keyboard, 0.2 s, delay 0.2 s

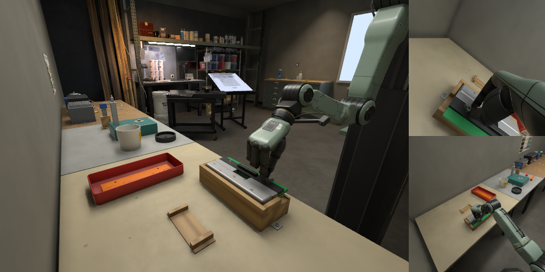R 172 294 480, -9 99 -6, -81 -11 -58, 0, tips 19 43 149, 22 61 150, 8 54 76, -13 52 67. Base. Camera 395, 0 34 94, 100 0 0

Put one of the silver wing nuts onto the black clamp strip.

> d4 w1 thumb 0 -3 0 index -1 3 1
